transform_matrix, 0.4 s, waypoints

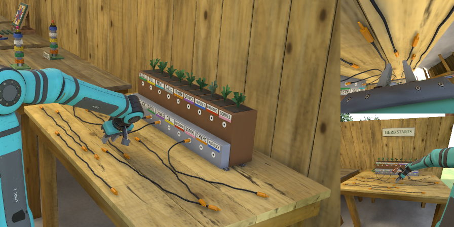R 461 370 885, -14 64 -75, -98 -21 0, 30. Base. Camera -49 -1141 1547, 43 84 -32, 90 -44 5
matrix: 0.161 -0.977 -0.139 0.461 -0.735 -0.212 0.644 0.370 -0.658 -0.001 -0.753 0.885; gripper: 0.030
base: 0.000 0.000 0.000

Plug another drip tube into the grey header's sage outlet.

matrix: 0.180 -0.971 -0.158 0.455 -0.731 -0.239 0.639 0.391 -0.658 0.000 -0.753 0.834
